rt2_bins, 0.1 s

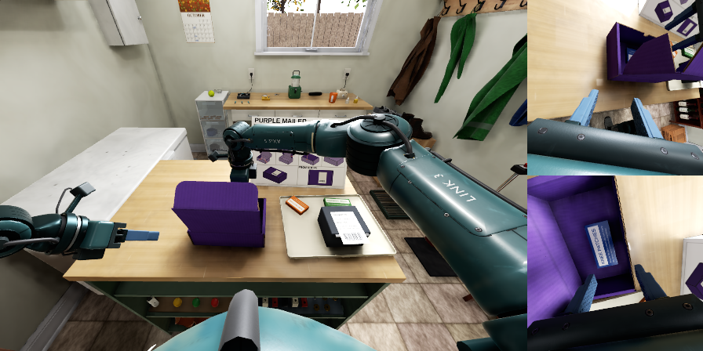R 537 20 127, 1 0 -100, 99 -13 1, 63. L 382 259 157, 41 -48 -77, -35 -87 36, 55. Base. Camera 115 -7 538, 78 -7 -63, -9 -100 0

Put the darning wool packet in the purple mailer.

0 129 103 127 128 127 127 109 128 128 128 128 128 128 128 128 128 128
